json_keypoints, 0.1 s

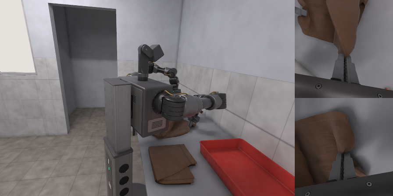R 578 40 38, 12 27 -95, 19 -95 -25, 4. L 590 259 197, 13 -15 -98, -16 97 -17, 4. Base. Camera -361 -717 638, 50 81 -30, 85 -52 4
{"right": {"points": [563.0, 6.8, 152.8, 575.6, 50.9, 41.3, 580.1, 28.3, 35.4]}, "left": {"points": [574.2, 277.8, 314.1, 588.2, 270.9, 194.5, 592.0, 248.0, 198.6]}, "base": [0.0, 0.0, 0.000]}

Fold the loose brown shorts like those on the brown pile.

{"right": {"points": [580.8, -26.0, 144.3, 585.9, 31.9, 38.7, 590.3, 10.4, 29.8]}, "left": {"points": [574.3, 277.9, 314.2, 588.4, 270.5, 194.7, 592.0, 248.5, 198.7]}, "base": [-0.1, 0.0, 0.000]}
